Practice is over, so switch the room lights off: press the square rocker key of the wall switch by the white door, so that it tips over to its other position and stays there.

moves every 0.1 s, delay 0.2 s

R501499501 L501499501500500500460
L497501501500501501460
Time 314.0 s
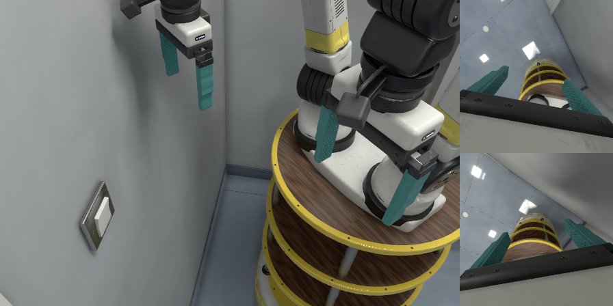C548 R481625404500600500443500582110e542574465 L541607332500600500443500582110e605574382

R501500501 L490505502499503503460
L479510504498505507500
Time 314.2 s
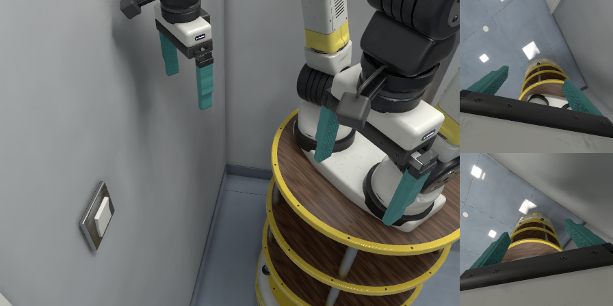C548 R481625404500600500443500582110e542574465 L541607332500600500443500582110e605574382

L466515506498508511460
L458518506497510514460
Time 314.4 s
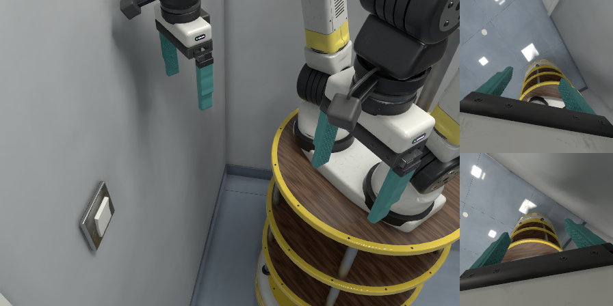C548 R481625404500600500443500582110e542574465 L537609333497600499446499584083e605574382

L455519506497511515460
L455519507497512515467
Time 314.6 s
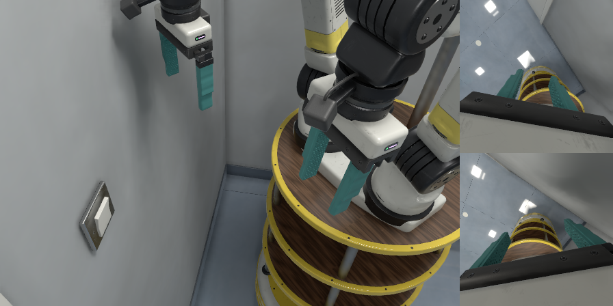C548 R481625404500600500443500582110e542574465 L528613334488599498452496588043e606573382

L454519507496512516500
L454519507496511516500
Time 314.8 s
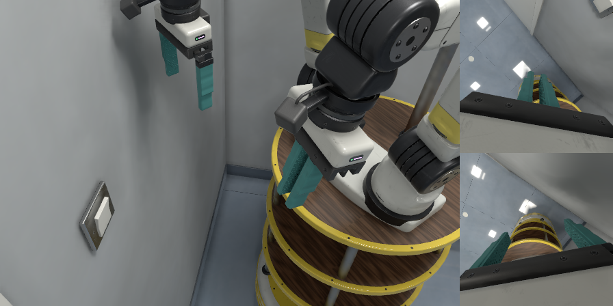C548 R481625404500600500443500582110e542574465 L518617335477597498461493592003e606573383

L454518507497511516500
L454518507497512516500
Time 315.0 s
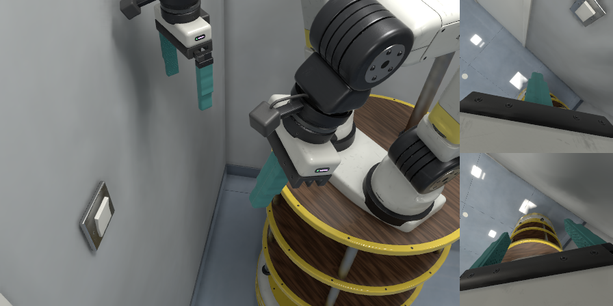C548 R481625404500600500443500582110e542574465 L510621336468595498468492594000e606573383

L455519507497512515500
L455519507497511515500
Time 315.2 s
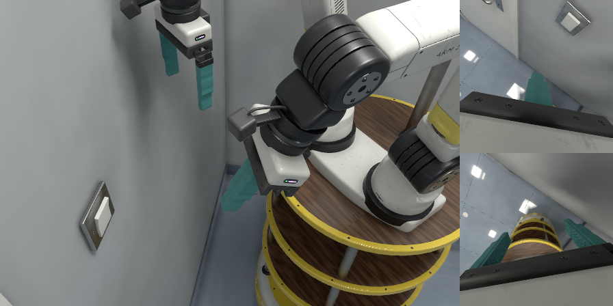C548 R481625404500600500443500582110e542574465 L500625338458591499477491597000e605573382

L454518508497511516500
L455518508496511516500
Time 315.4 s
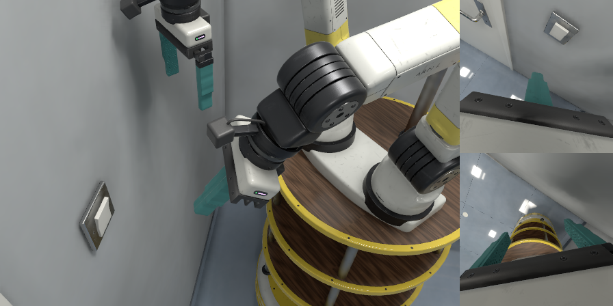C548 R481625404500600500443500582110e542574465 L487630339446584502490491599000e602574381

L455518508496511516500
L459516507497511515500
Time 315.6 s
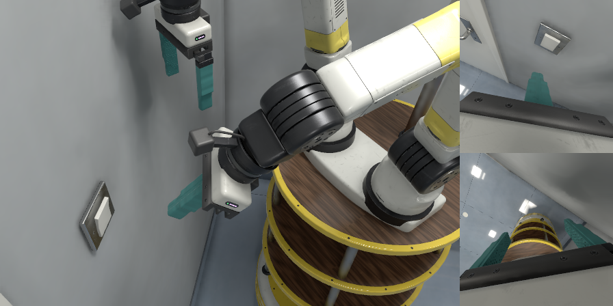C548 R481625404500600500443500582110e542574465 L476635341437577505499493600000e599574379

L464514506498509513500
L472510504498507510500
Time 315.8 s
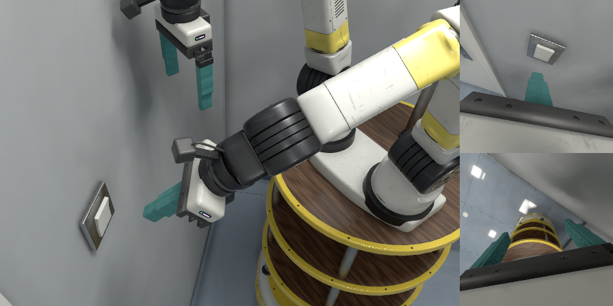C548 R481625404500600500443500582110e542574465 L466639343429570509508496600000e594576377

L483507503498505507500
L492503502
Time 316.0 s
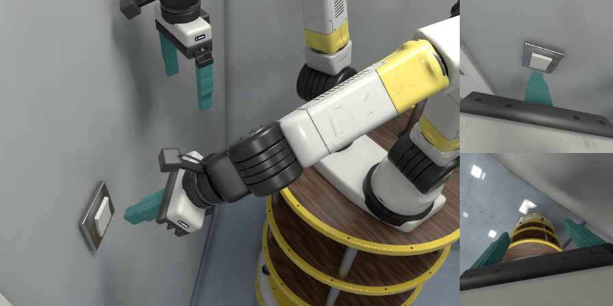C548 R481625404500600500443500582110e543574465 L459642344424564513515498599000e589578373

L498500502500501502500
L500499501
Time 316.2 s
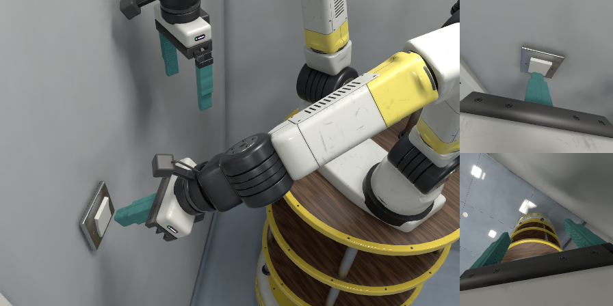C548 R481625404500600500443500582110e543574465 L456643344422561514518500598000e587579370

hold
hold
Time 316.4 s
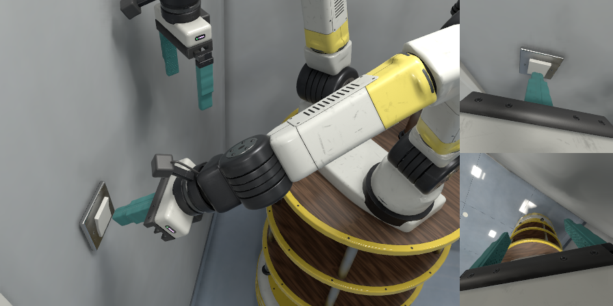C548 R481625404500600500443500582110e543574465 L455643345422560515519500598000e587579370

hold
hold
L502499502
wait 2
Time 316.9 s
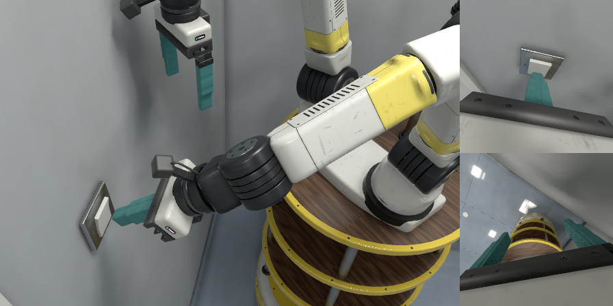C548 R481625404500600500443500582110e543574465 L455643344421560515519500598000e587579370

hold
L500499501
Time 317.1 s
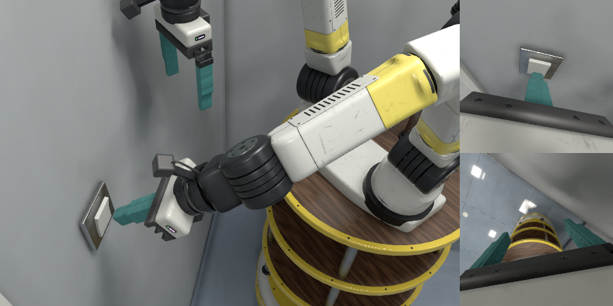C548 R481625404500600500443500582110e543574465 L455643345421560515519500598000e587579370

L498499501
L497500502
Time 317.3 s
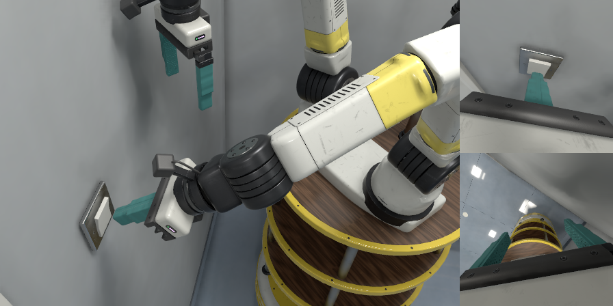C548 R481625404500600500443500582110e542574465 L455643345421560515519500598000e587579370

L496500502
L496499502
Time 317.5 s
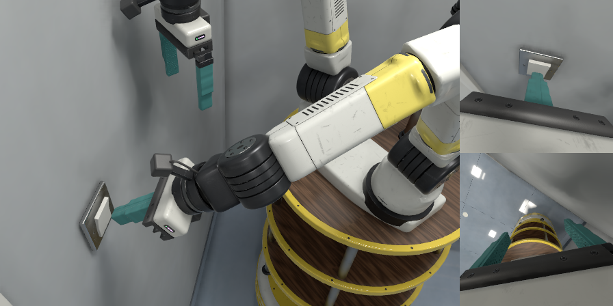C548 R481625404500600500443500582110e542574465 L454643345422560515519500598000e586579370

L496499502
L496500503
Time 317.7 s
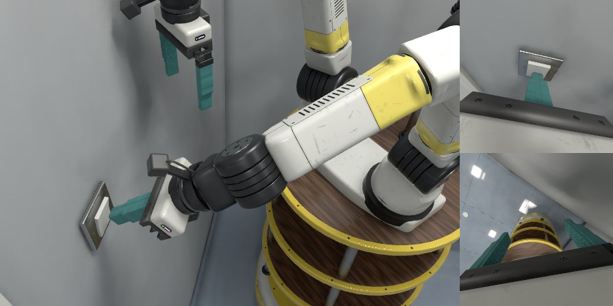C548 R481625404500600500443500582110e543574465 L453643345422560515519500598000e585580370

L496500503
L496500502
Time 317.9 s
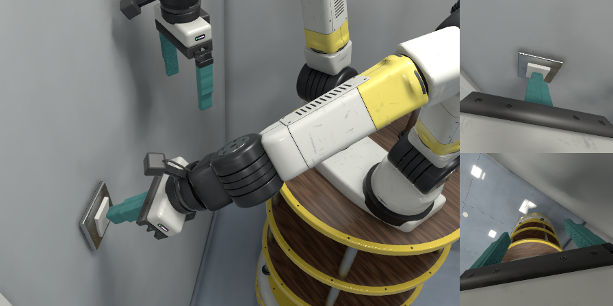C548 R481625404500600500443500582110e543574465 L452643346421560515519500598000e585580369

L496500501
L496500501
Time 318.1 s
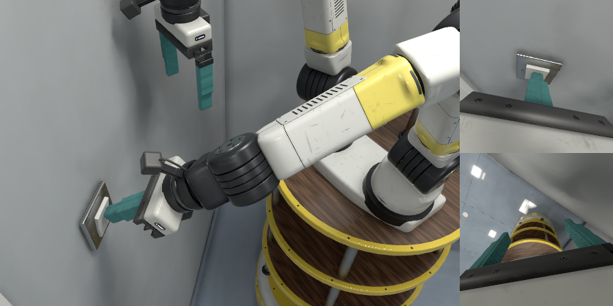C548 R481625404500600500443500582110e543574465 L451644346422560515519500598000e584580369

L503499500
hold
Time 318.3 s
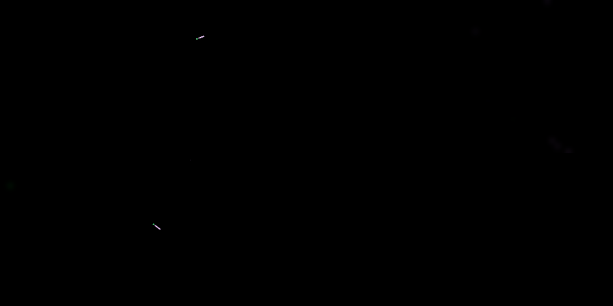C548 R481625404500600500443500582110e543574465 L450644346422560515519500598000e583580369

hold
hold
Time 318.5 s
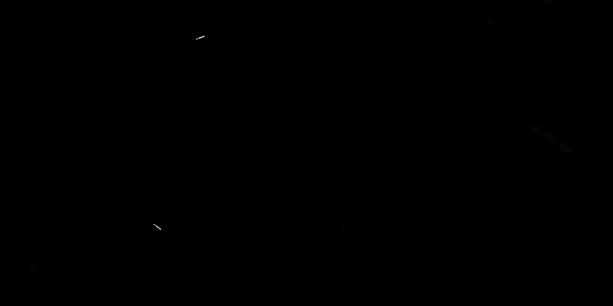C548 R481625404500600500443500582110e543574465 L451644346422560515519500598000e583580369

L501499501
hold
L505499500
L514499498
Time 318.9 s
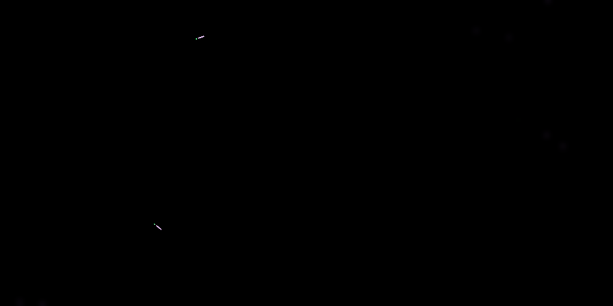C548 R481625404500600500443500582110e543574465 L451644346422560515519500598000e583580369

L517499498
L510499499
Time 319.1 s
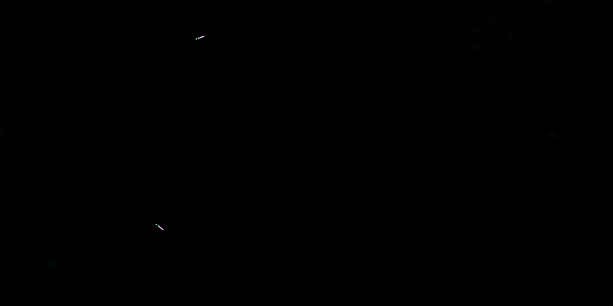C548 R481625404500600500443500582110e543574465 L451644346421560515519500598000e584580369

hold
L501500501
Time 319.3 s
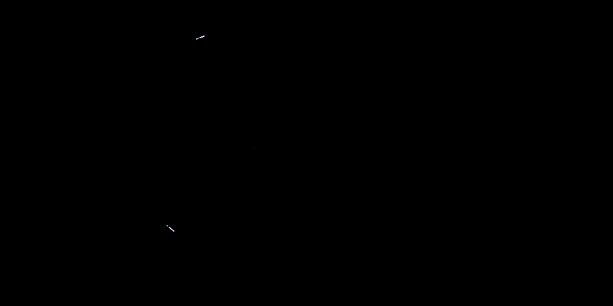C548 R481625404500600500443500582110e543574465 L455643345421560515518500598000e587579370

hold
L505498501500500500540
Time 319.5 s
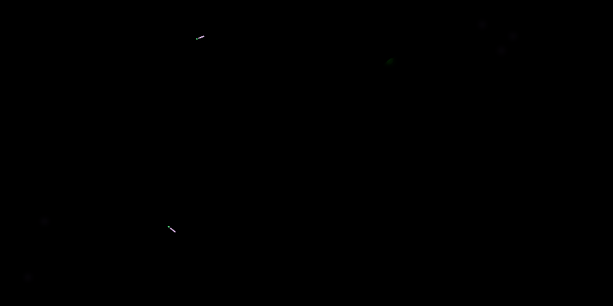C548 R481625404500600500443500582110e542574465 L455644345421560515518500598000e587579370

L513497499500500500540
L522495496500500500540
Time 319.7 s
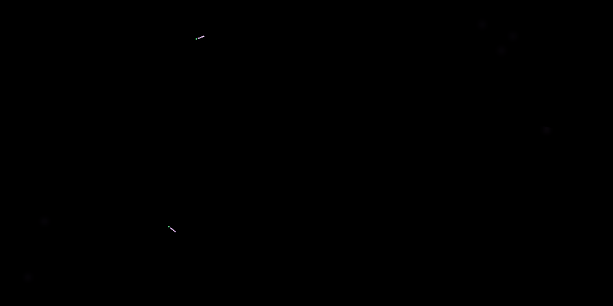C548 R481625404500600500443500582110e542574465 L456644345421560515519500598000e587579370

L531492494500500500540
L536491494500500500540
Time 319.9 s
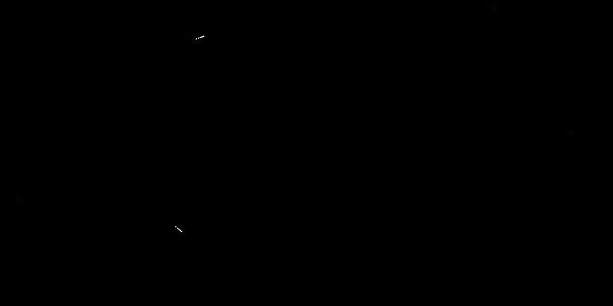C548 R481625404500600500443500582110e543574465 L459643345421560515519500598000e589578371

L537492494500500500540
L532493495500500500540
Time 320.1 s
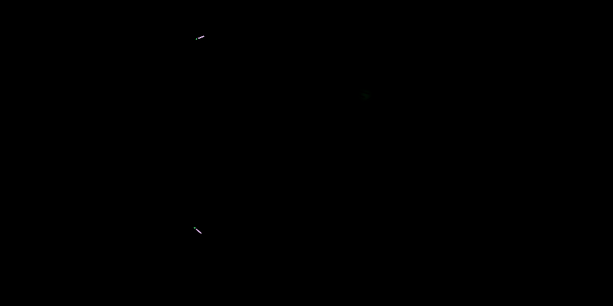C548 R481625404500600500443500582110e543574465 L467641343421560515518500598031e594577373

L522495497500500500540
L512497498500500500530
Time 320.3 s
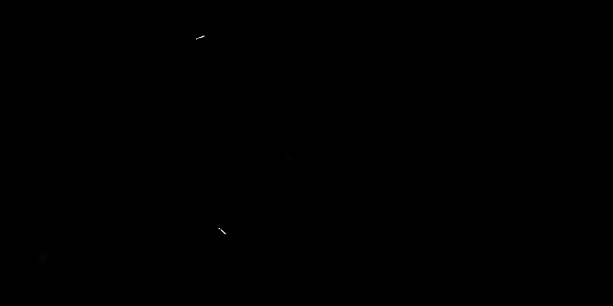C548 R481625404500600500443500582110e542574465 L474640342421560514518500598070e600575376

L505499500
hold
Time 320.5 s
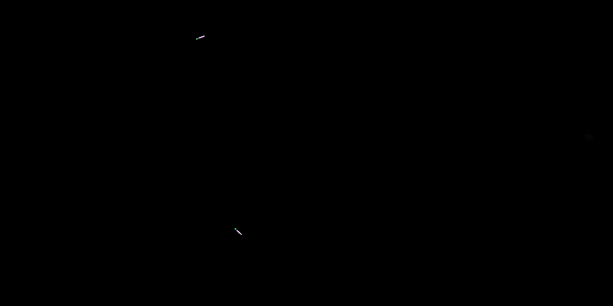C548 R481625404500600500443500582110e542574465 L478639341421560514518500598109e603574378

hold
hold
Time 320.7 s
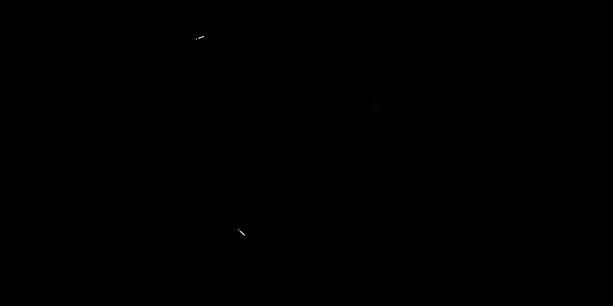C548 R481625404500600500443500582110e542574465 L479639341421560514518500598110e604574378

hold
hold
